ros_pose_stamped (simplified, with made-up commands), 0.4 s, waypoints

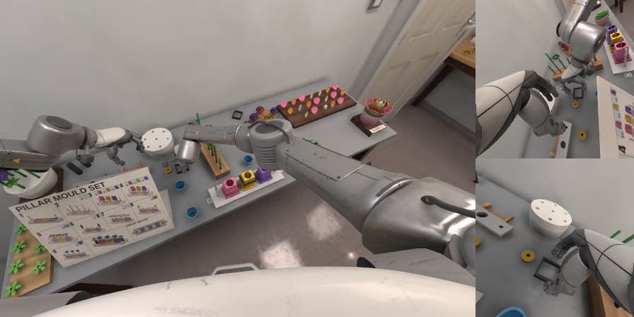R 637 204 34, -5 16 -99, 96 29 0, 63, tips 12 12 134, 26 91 136, 7 91 135, -11 43 72. L 565 330 221, 0 1 -100, -77 64 0, 57, tips 13 -14 134, 26 -88 135, 7 -87 135, -11 -43 71. Base. Head -6 55. Camera 128 -4 785, 56 -6 -82, -11 -99 0
right_pose: {position: {x: 0.6367, y: 0.2037, z: 0.0341}, orientation: {x: -0.593, y: -0.800, z: -0.049, w: 0.069}}
right_gripper: {position: 0.0626}
right_thumb: {thumb_x: 0.0123, thumb_y: 0.0118, thumb_z: 0.1336}
right_index: {index_x: 0.0256, index_y: 0.0906, index_z: 0.1356}
right_middle: {middle_x: 0.0070, middle_y: 0.0905, middle_z: 0.1352}
right_ring: {ring_x: -0.0107, ring_y: 0.0433, ring_z: 0.0717}
left_pose: {position: {x: 0.5653, y: 0.3303, z: 0.2214}, orientation: {x: -0.424, y: 0.906, z: 0.002, w: 0.003}}
left_gripper: {position: 0.0574}
left_thumb: {thumb_x: 0.0126, thumb_y: -0.0138, thumb_z: 0.1339}
left_index: {index_x: 0.0259, index_y: -0.0877, index_z: 0.1354}
left_middle: {middle_x: 0.0068, middle_y: -0.0872, middle_z: 0.1349}
left_ring: {ring_x: -0.0107, ring_y: -0.0432, ring_z: 0.0709}
base: {forward: 0.0000, left: 0.0000, turn_left: 0.000}
head: {pan: -0.106, tilt: 0.965}

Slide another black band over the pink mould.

right_pose: {position: {x: 0.6365, y: 0.2051, z: 0.0171}, orientation: {x: -0.593, y: -0.800, z: -0.051, w: 0.069}}
right_thumb: {thumb_x: 0.0126, thumb_y: 0.0117, thumb_z: 0.1337}
right_index: {index_x: 0.0256, index_y: 0.0904, index_z: 0.1356}
right_middle: {middle_x: 0.0066, middle_y: 0.0900, middle_z: 0.1352}
right_ring: {ring_x: -0.0107, ring_y: 0.0433, ring_z: 0.0718}
left_pose: {position: {x: 0.5653, y: 0.3306, z: 0.2214}, orientation: {x: -0.424, y: 0.906, z: 0.001, w: 0.003}}
left_gripper: {position: 0.0576}
left_thumb: {thumb_x: 0.0126, thumb_y: -0.0134, thumb_z: 0.1340}
left_index: {index_x: 0.0259, index_y: -0.0880, index_z: 0.1354}
left_ring: {ring_x: -0.0107, ring_y: -0.0431, ring_z: 0.0709}
base: {forward: 0.0000, left: -0.0001, turn_left: 0.000}
